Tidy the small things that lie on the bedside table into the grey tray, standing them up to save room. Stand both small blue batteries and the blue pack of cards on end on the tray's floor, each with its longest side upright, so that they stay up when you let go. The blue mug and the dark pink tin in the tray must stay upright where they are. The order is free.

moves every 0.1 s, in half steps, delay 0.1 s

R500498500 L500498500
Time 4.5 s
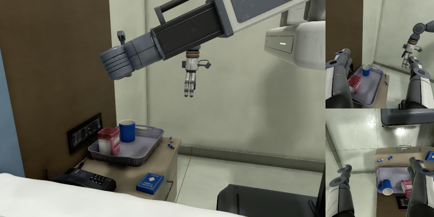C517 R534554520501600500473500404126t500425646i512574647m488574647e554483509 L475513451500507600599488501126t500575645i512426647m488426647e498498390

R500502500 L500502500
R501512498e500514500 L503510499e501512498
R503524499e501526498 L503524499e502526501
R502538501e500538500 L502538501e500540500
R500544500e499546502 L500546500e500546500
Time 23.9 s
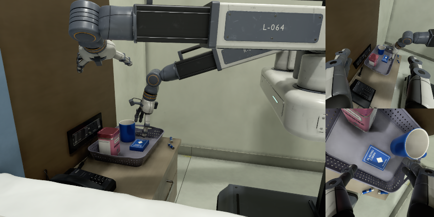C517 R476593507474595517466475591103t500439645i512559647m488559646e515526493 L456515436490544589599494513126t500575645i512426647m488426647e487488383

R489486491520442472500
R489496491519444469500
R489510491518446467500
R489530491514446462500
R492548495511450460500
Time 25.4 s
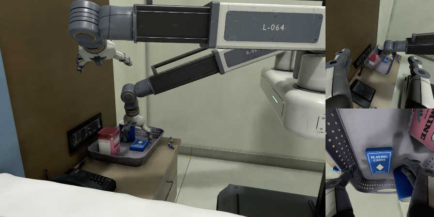C517 R472608504508595530403500526103t500439645i512559647m488559646e491540484 L456515436490544589599494513126t500575645i512426647m488426647e487488383

R502516501t500505501i500496501m500496501
R502524501498502499500t500500501i500498500m500497500
R502526501t500499500i500496500m500496500
R502524501t500501500i500496500m500496500
R502518501t500504500i500496500m500497500
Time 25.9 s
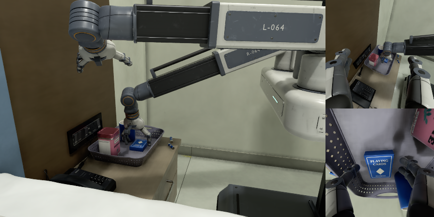C517 R473613504509595529404501527090t500445646i512552647m488551647e490544485 L456515436490544589599494513126t500575645i512426647m488426647e487488383

R500510500t500505500
R500506500t500502500m500498500
Rt500509500i500493500m500492500
R503500499t500516499i500487499m500487499
Rt500517498i500486499m500487499
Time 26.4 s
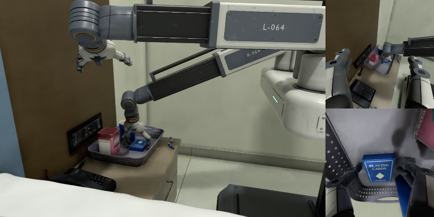C517 R472616505508595529404500527075t500453646i512547647m488544647e490547485 L456515436490544589599494513126t500575645i512426647m488426647e487488383

Rt500494500i500504500m500506500
Rt500489500i500510500m500509500
Rt500488500i500511500m500510500
Rt500496500i500509500m500504500
Rt500505499i500496497m500495498
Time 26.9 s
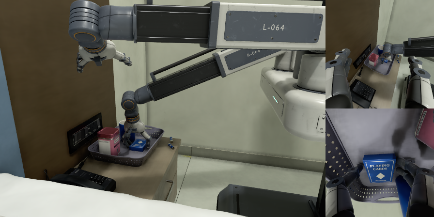C517 R473616504508595529404500527080t500451646i512547646m488548646e490547485 L456515436490544589599494513126t500575645i512426647m488426647e487488383

R500502500t500512492i500488490m500488490
R500504500t500513489i500486489m500487488
Rt500507492i500493493m500495493
Rt500504500i500499502m500499502
Rt500509503i500495503m500495504
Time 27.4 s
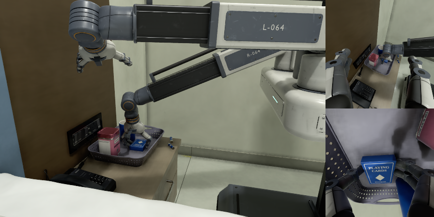C517 R473617504509595529404501527063t500459637i512538636m488538636e490548485 L456515436490544589599494513126t500575645i512426647m488426647e487488383

Rt500515501i500489501m500489501
Rt500516498i500487498m500487498
Rt500516496i500487497m500487497
Rt500516495
R503486499500500504500t500517495i500488497
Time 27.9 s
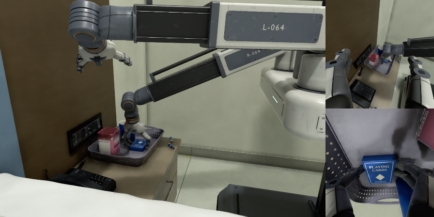C517 R473617504509595529404500527061t500460641i512538639m488538640e490548485 L456515436490544589599494513126t500575645i512426647m488426647e487488383

R502470497495500511500m500488497
R503454492486498529500
R504446486477496545500
R507448481471496557500
R505456477471500562500
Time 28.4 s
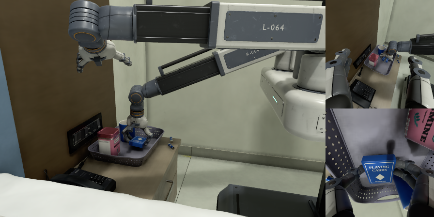C517 R472609502486597518405482526061t500460640i512538639m488538639e507538489 L456515436491544589599494513126t500575645i512426647m488426647e487488383

R505464470470504564500
R502468466471510562500
R503472462468516555500
R501474456462518545500
R498478454451514526500
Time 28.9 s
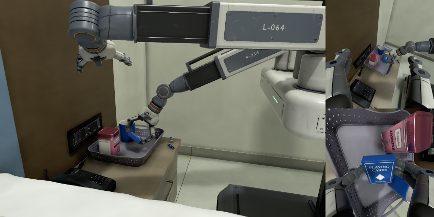C517 R472600493440580497427447544061t500460640i512538639m488538639e531539491 L456515436491544589599494513126t500575645i512426647m488426647e487488383

R496486457443506509500
R494492464437494498500
R494496468434486496500
R495498473433480498500
R497502479433476501500
